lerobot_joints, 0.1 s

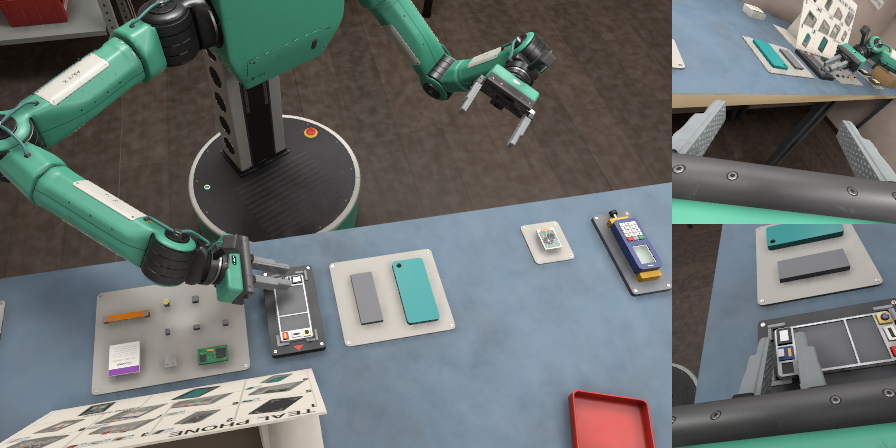R joints 95 73 -99 95 -41 49 -62, 637 -349 861, 37 75 -55, 90 -44 0, 22. L joints 32 22 0 108 -92 79 -15, 616 175 914, 36 -92 -19, -85 -40 34, 110. Torso joints 432. Base. Camera 1087 -582 1755, -45 35 -82, 60 80 2
{"right_j1.pos": 95.5, "right_j2.pos": 72.7, "right_j3.pos": -98.9, "right_j4.pos": 95.2, "right_j5.pos": -41.1, "right_j6.pos": 48.6, "right_j7.pos": -62.0, "right_grip.pos": 20, "left_j1.pos": 32.0, "left_j2.pos": 22.4, "left_j3.pos": 0.2, "left_j4.pos": 108.3, "left_j5.pos": -92.1, "left_j6.pos": 78.5, "left_j7.pos": -15.2, "left_grip.pos": 100, "t1.pos": 432.3, "forward.pos": 0.0, "left.pos": 0.0, "turn_left.pos": 0.0}

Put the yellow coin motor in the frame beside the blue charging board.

{"right_j1.pos": 96.5, "right_j2.pos": 74.8, "right_j3.pos": -98.0, "right_j4.pos": 95.3, "right_j5.pos": -41.4, "right_j6.pos": 51.3, "right_j7.pos": -61.8, "right_grip.pos": 20, "left_j1.pos": 32.0, "left_j2.pos": 22.5, "left_j3.pos": 0.2, "left_j4.pos": 108.4, "left_j5.pos": -92.1, "left_j6.pos": 78.5, "left_j7.pos": -15.2, "left_grip.pos": 100, "t1.pos": 432.3, "forward.pos": 0.0, "left.pos": 0.1, "turn_left.pos": 0.0}
